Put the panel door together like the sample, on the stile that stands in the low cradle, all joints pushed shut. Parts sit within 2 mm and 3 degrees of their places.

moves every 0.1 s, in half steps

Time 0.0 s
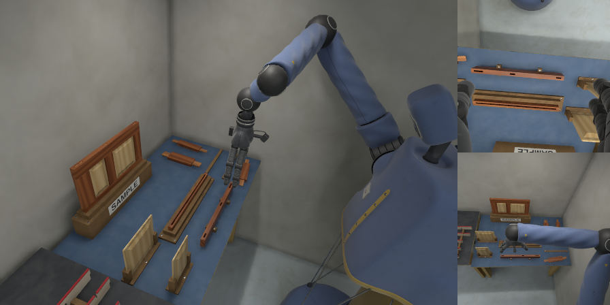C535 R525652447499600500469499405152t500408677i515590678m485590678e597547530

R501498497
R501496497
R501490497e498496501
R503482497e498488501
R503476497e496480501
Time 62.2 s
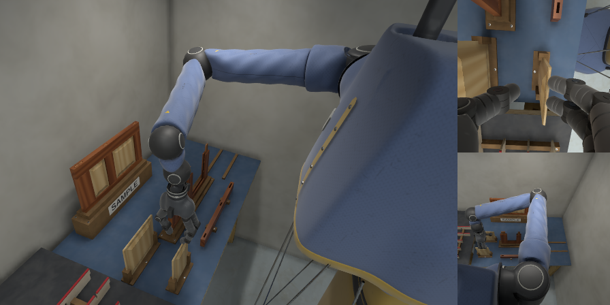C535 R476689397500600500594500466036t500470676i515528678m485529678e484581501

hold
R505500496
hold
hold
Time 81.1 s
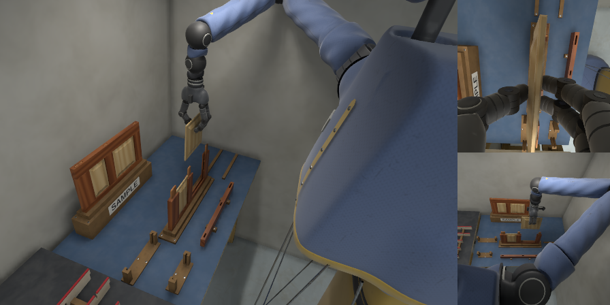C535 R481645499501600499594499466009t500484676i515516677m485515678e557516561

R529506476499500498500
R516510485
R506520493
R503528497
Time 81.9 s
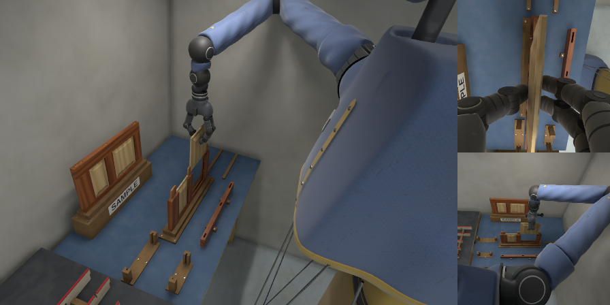C535 R486656496503600499594497466009t500484676i515516677m485515678e555526563

R500520496
R502516495
R503512497
hold
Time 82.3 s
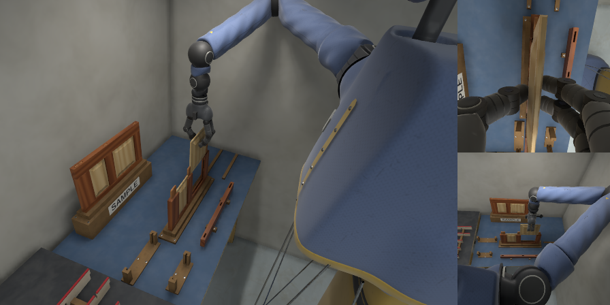C535 R485660495502600499594498466009t500484676i515516677m485515678e554528563

hold
hold
R502518499
R504540499e498542507
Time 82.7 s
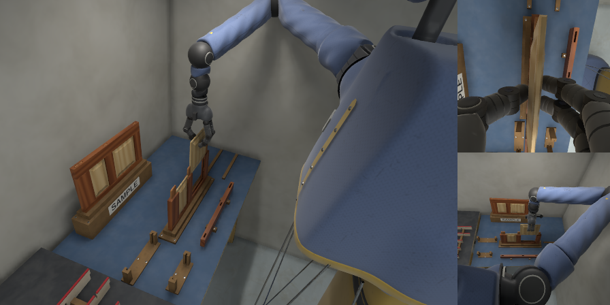C535 R485661496502600499594498466009t500484676i515516677m485516678e554529563

R504562499e495566509
R504576499
R504584499
R504584499
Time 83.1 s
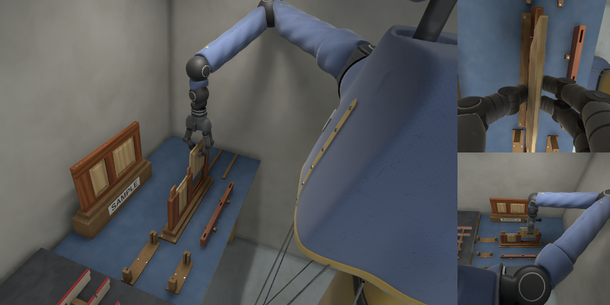C535 R485673495503600499594497466009t500484675i515516677m485516678e551541564

R504584499
R504582499e500574504
R504570499e504570505
R506556498
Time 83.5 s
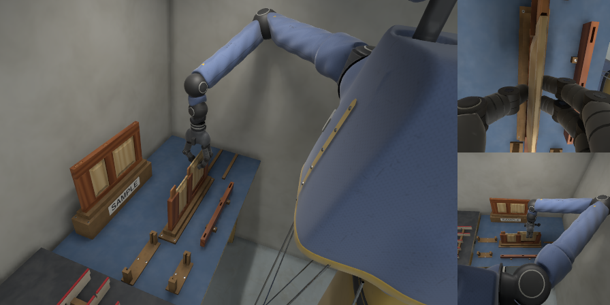C535 R485691495503600499594497466009t500484675i515516677m485516678e549553564

R504542499
R504534499
R502528499t500519492m500482493
R504524499
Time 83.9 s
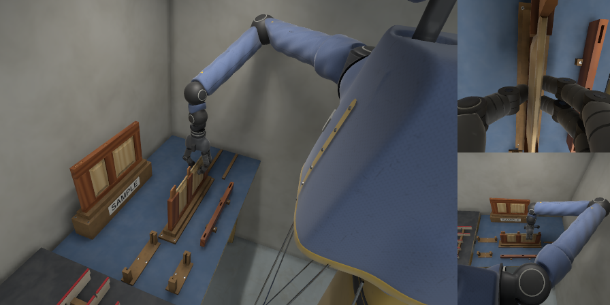C535 R485698496502600499594497466009t500484675i515516677m485516678e548558563

R504516499
Rt500520491m500483494
hold
hold
Rt500510496i500492498m500491497
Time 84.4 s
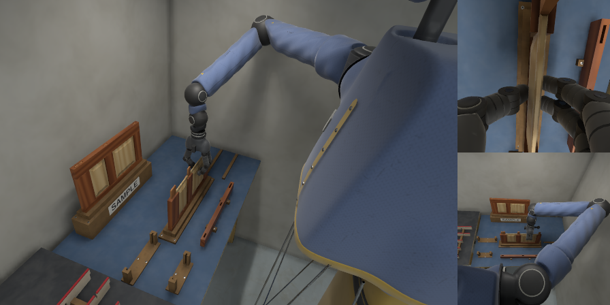C535 R485699496502600499594498466009t500484675i515516677m485516678e548558563

R503508497t500499500i500499500m500499500
R503506497t500498500i500501500m500501500
R501500497t500498500i500502500m500503500
R501490497t500497500i500504500m500504500
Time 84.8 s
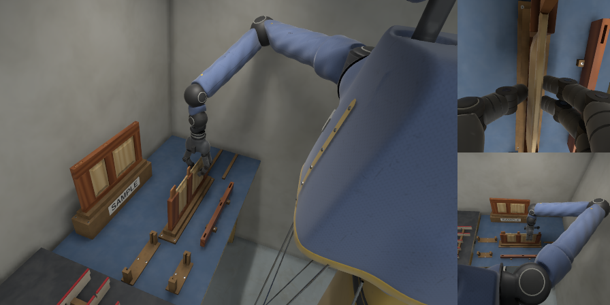C535 R485700496502600499594497466014t500481676i515518677m485518678e548559563

R502478495t500493500i500508500m500508500
R502452495t500493500
R503424497t500496501i500504501m500504500
R509402494505502496500t500492501i500507501m500507500e508442503
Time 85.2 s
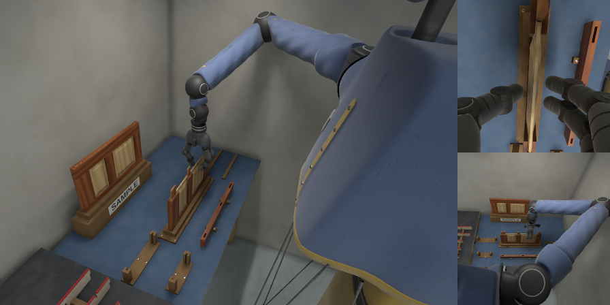C535 R486689496502600499594498466028t500474676i515525678m485525678e550554564

R523398489510504492500e488436492
R551422467512506487500e472454483
R581462449513506484500e462480481
R590512439507504486500e467514487
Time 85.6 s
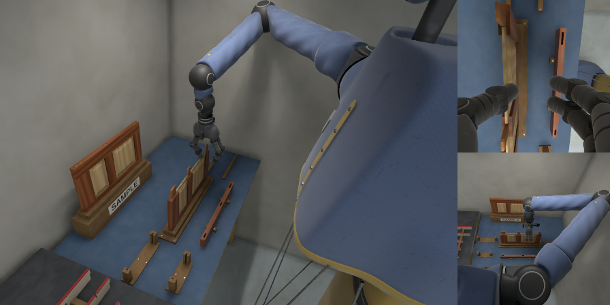C535 R498676489510599507592494462040t500468677i515530678m485530678e546544562

R583556437499500492500e475542491
R571588440493498498500
R555598444491496506500
R544606448493496509500
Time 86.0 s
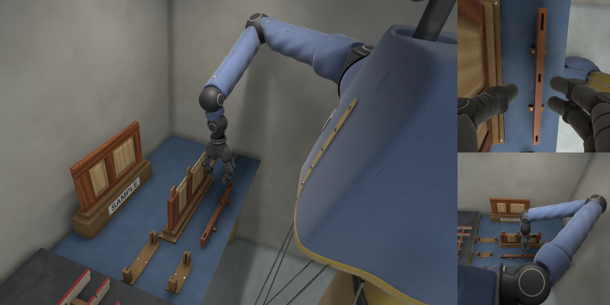C535 R511695477509600503593492464040t500468677i515530678m485530678e542556560

R535608452494496513500e509590501
R526600462494498513500e517576504
R516580476494498513500
R508546488497500510500
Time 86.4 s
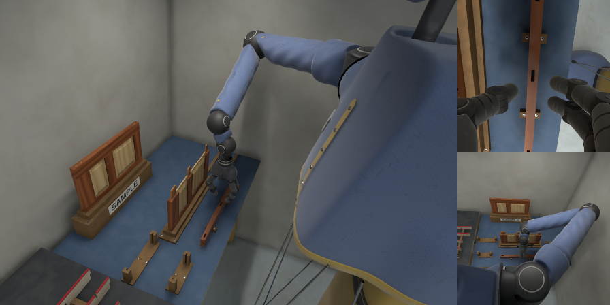C535 R515714471502600500594499466040t500468677i515530678m485530678e542573559

hold
hold
hold
hold
hold
